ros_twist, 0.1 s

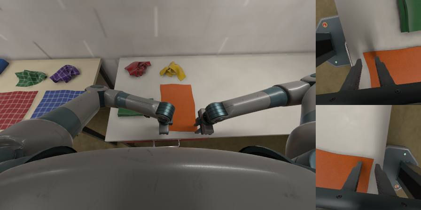R 312 -246 860, 1 1 -100, -100 2 -1, 36. L 312 -31 860, 0 1 -100, 100 -3 0, 36. Base. Head 0 62. Camera 119 -2 1547, 47 0 -88, 0 -100 0

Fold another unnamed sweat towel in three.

right_twist: {linear: {x: 0.000, y: 0.000, z: 0.000}, angular: {x: 0.00, y: 0.00, z: 0.00}}
right_gripper: {position: 0.036}
left_twist: {linear: {x: 0.000, y: 0.005, z: 0.000}, angular: {x: 0.00, y: 0.00, z: 0.00}}
left_gripper: {position: 0.036}
cmd_vel: {linear: {x: 0.000, y: 0.000}, angular: {z: 0.00}}
head: {pan: 0.00, tilt: 0.00}
